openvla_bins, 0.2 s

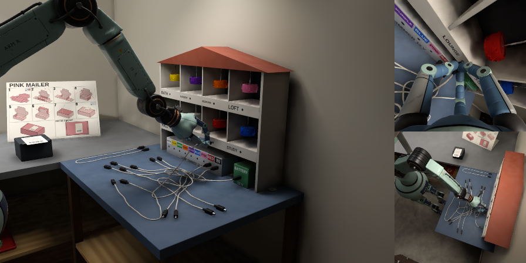R 31 29 1220, 69 45 57, 71 -25 -66, 3, tips 0 -12 145, 2 1 144, -12 6 145. Base. Camera 454, 1 -97 -24

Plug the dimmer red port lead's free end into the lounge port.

130 128 126 129 108 122 3 128 128 128 128 128 128 128 128 128 128 128 128
